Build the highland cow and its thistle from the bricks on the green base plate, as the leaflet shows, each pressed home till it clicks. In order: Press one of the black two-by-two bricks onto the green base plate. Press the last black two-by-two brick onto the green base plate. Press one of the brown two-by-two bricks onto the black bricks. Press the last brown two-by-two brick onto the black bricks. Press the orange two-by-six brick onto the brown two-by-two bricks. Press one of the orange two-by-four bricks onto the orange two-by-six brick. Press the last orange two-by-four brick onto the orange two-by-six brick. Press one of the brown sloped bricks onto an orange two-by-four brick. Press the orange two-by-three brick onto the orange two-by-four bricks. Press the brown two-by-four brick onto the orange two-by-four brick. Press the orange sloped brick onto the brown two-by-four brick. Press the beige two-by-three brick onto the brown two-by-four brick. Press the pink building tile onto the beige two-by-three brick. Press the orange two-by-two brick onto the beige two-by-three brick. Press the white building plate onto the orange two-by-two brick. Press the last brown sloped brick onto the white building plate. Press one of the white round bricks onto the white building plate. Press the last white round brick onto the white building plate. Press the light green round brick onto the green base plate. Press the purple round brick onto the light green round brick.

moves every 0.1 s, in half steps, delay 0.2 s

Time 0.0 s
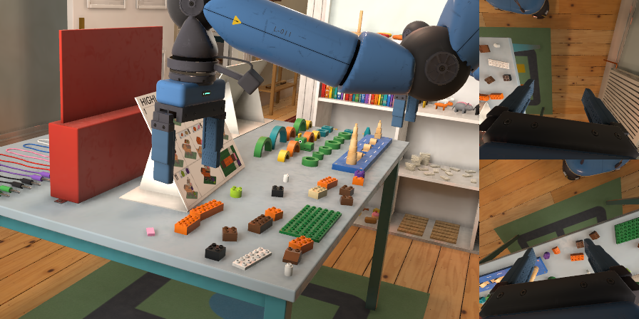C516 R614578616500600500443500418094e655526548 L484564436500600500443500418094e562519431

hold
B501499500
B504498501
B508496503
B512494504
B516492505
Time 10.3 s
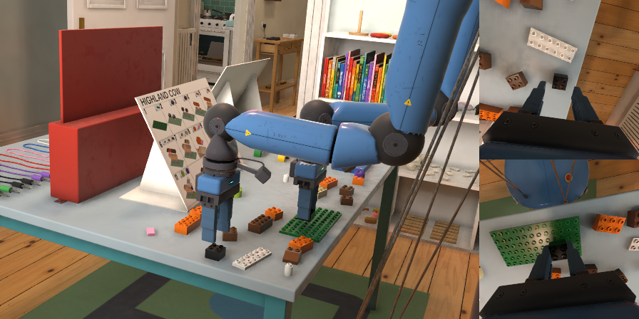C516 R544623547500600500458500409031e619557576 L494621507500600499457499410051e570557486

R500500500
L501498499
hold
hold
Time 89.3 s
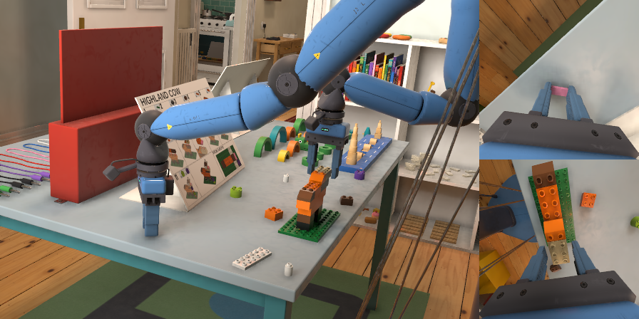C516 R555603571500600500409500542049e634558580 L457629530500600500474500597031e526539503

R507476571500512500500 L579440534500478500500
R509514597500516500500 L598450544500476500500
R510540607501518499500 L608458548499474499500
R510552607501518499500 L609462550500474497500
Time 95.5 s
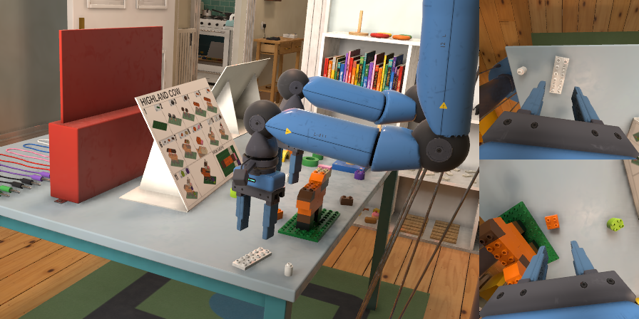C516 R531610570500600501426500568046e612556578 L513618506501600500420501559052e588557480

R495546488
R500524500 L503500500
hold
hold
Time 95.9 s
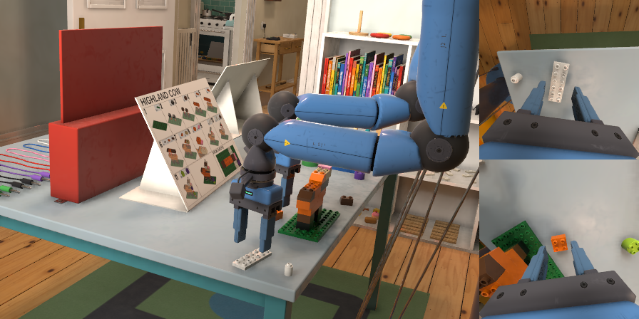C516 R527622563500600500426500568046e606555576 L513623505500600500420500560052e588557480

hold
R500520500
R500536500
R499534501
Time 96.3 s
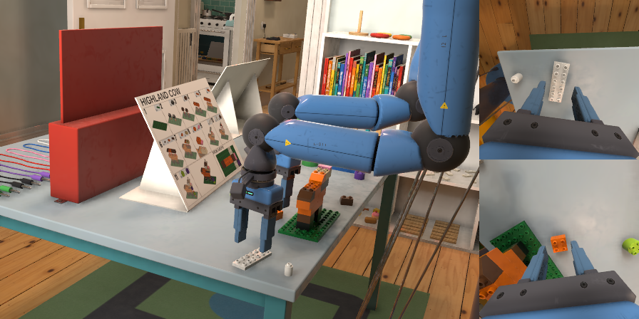C516 R527622563500600500426500568046e606555576 L513623505500600500420500560052e588557480

R499526501 L500500500
R501514501
R503504500
R501500499
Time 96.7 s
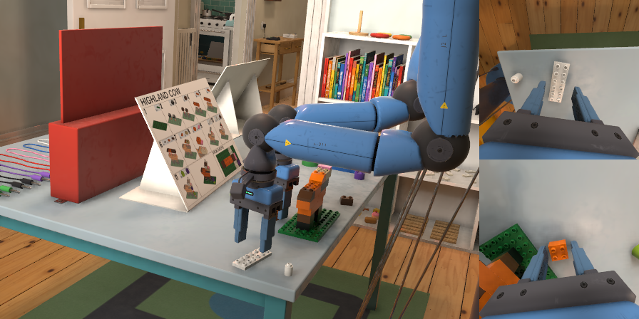C516 R527629564500600500426500568046e605555576 L513623505500600500420500560052e588557480

R500500500500500500460
R500500500500500500460
R500500500500500500460
R500498500500498500462
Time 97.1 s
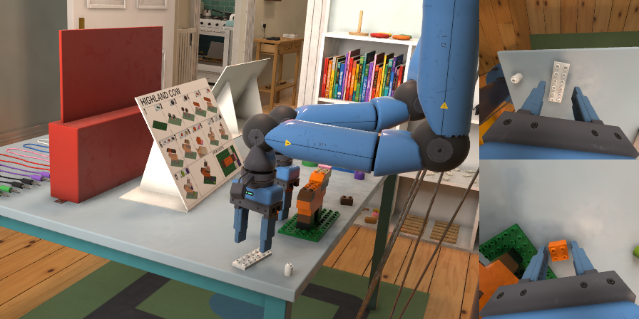C516 R527629564500600500426500568045e605555576 L513623505500600500420500560052e588557480

hold
hold
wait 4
R500484500
R501462499
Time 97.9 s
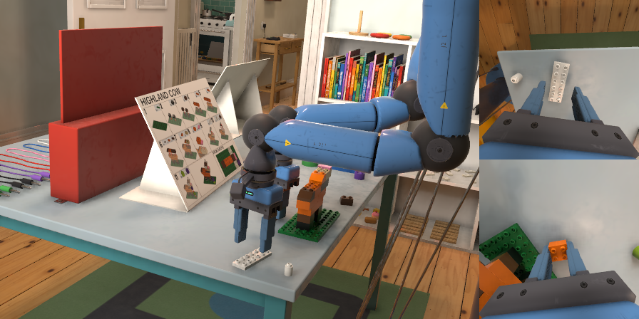C516 R527629564500600500426500567031e605555576 L513623505500600500420500560052e588557480

R503430500500494500500
R507404502501486499500
R520386504501480499500
R537384505500480497500
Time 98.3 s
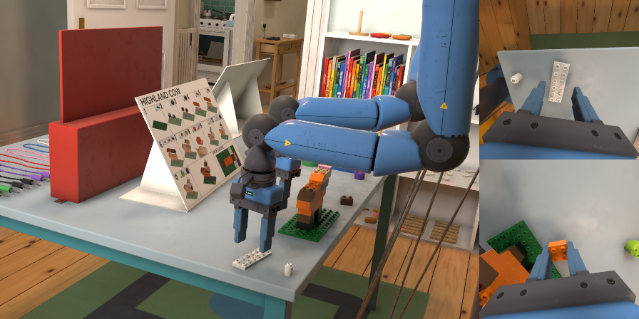C516 R527621564499600500425500566031e607555576 L513623505500600500420500560052e588557480

R563398511500480500500
R588422515500480500500
R600458515500480500500
R594492515500482497500
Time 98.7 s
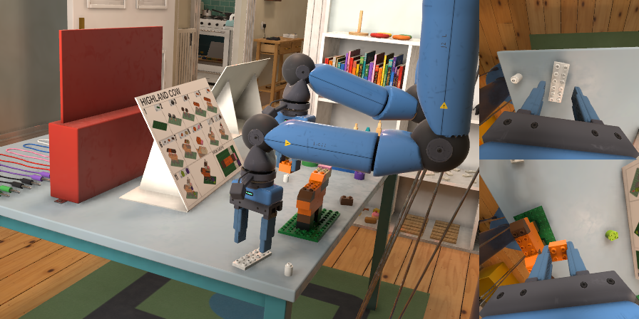C516 R535597565499600500416499554031e613557577 L513623505500600500420500560052e588557480

R558520510500488497500
R521534505500494497500
R503524500
hold
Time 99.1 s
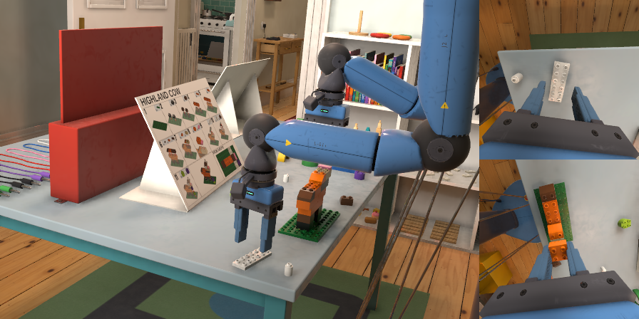C516 R554593568499600500410499543031e629558580 L513623505500600500420500560052e588557480

hold
hold
hold
hold
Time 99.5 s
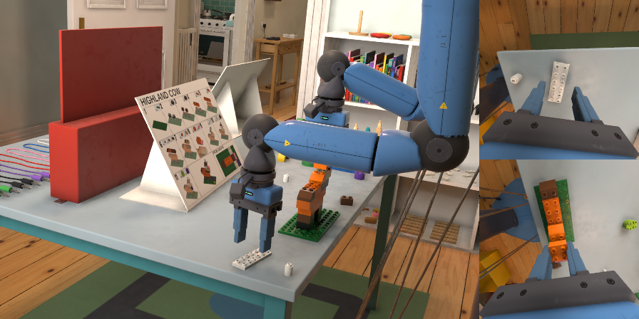C516 R554596568500600500409500542031e630558580 L512623505500600500420500560052e588557480

R501504504 L501518499
R501508507 L501536499
R501508504 L503536500500498500500
R501506501 L503524500
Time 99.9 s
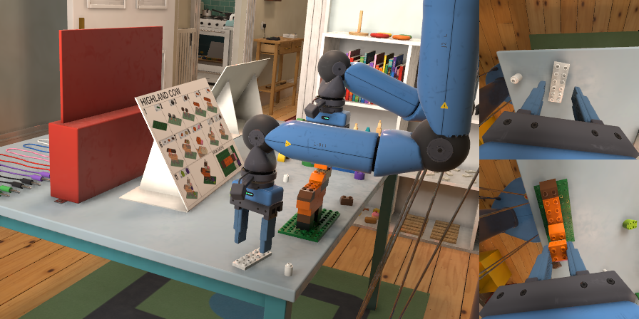C516 R554597568500600500409500542031e631558580 L513624505500600500420500560052e588557480

R501506501 L501512499
R501508501 L501504499
R501512501
R501518501
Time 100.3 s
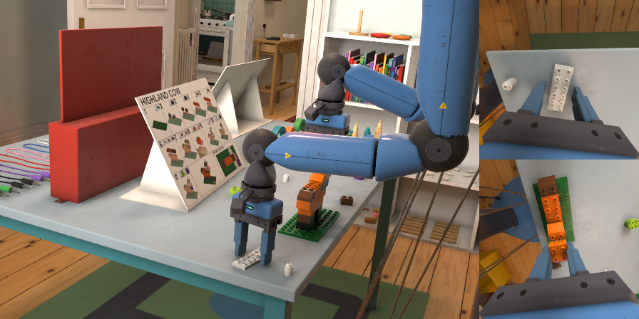C516 R554598569500600500409500542031e631558580 L513630505500600500420500560052e588557480

hold
hold
hold
hold
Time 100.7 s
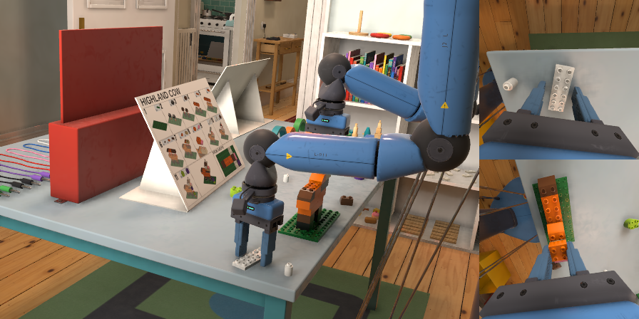C516 R554598569499600500409500542031e631558580 L514630505500600500420500560052e588557480

R501518501 L496500501
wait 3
R500506500
R500496500
R499494499
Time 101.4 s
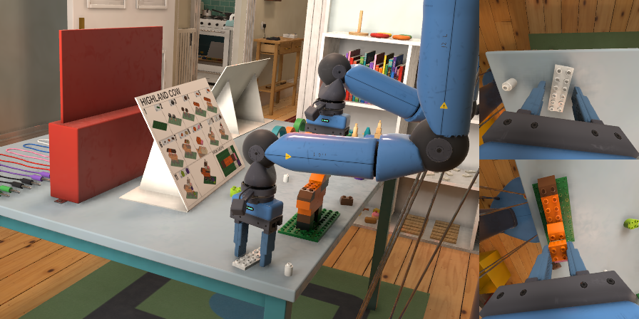C516 R554598569499600500409500542031e631558580 L513631505500600500420500560052e587557480

R499494499 L500498500
hold
hold
hold
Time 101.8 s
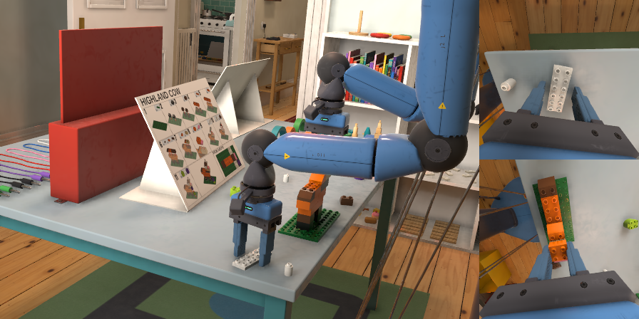C516 R554597569500600500409500542031e631558580 L513631505500600500420500560052e587557480

hold
R501504501
R501506501
R501506501
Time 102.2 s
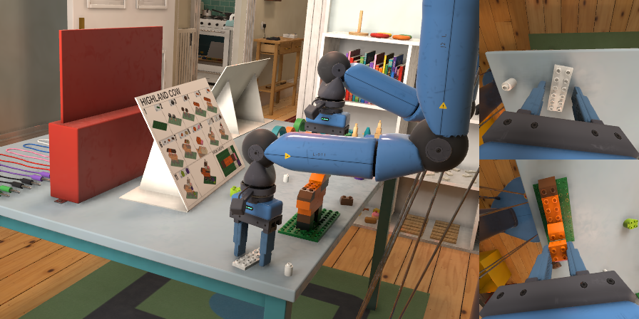C516 R554597569500600500409500542031e631558580 L513630505500600500420500560052e587557480

R500508500
R500512500
R500518500
hold
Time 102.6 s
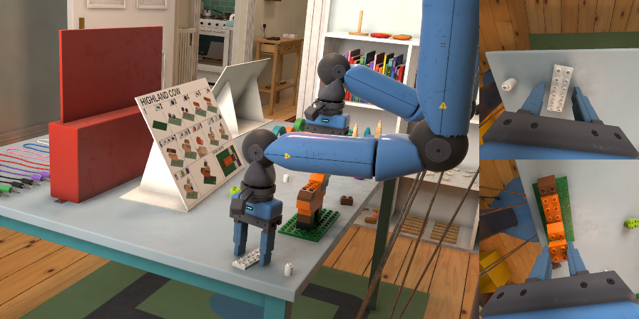C516 R554598569500600500409500542031e631558580 L513630505500600500420500560052e587557480

hold
R500506500500500500508 L499500501500500500460
R500500500500500500518 L499500501500500500460
L500500500500500500460
hold
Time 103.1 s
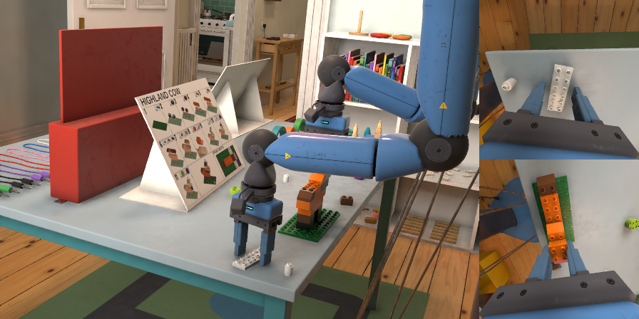C516 R554599569500600500409500542031e632558580 L513630505500600500420500560052e587557480

L500500500500500500460
R503498500 L500500500500500500469
hold
R500500500
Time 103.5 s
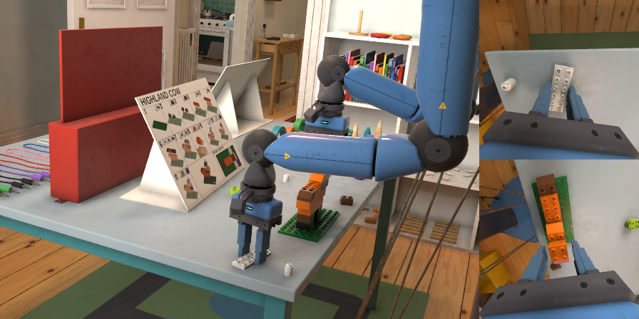C516 R554599569500600500409500542049e632558580 L513630505500600500420500560031e587557480

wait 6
L501500499
hold
hold
hold
